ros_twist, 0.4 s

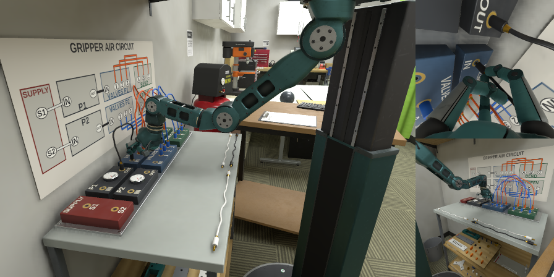R 591 -377 937, 59 -46 -67, 50 -44 75, 16, tips 0 30 104, 8 5 149, -9 5 149. Base. Camera 588 579 1350, -29 -89 -36, -95 31 0

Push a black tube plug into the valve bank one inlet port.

twist: {linear: {x: -0.001, y: 0.000, z: -0.043}, angular: {x: 0.00, y: 0.00, z: 0.00}}
gripper: {position: 0.016}
thumb: {thumb_x: 0.000, thumb_y: 0.000, thumb_z: 0.004}
index: {index_x: 0.000, index_y: 0.000, index_z: 0.000}
middle: {middle_x: 0.000, middle_y: 0.000, middle_z: 0.000}
cmd_vel: {linear: {x: 0.000, y: 0.000}, angular: {z: 0.000}}
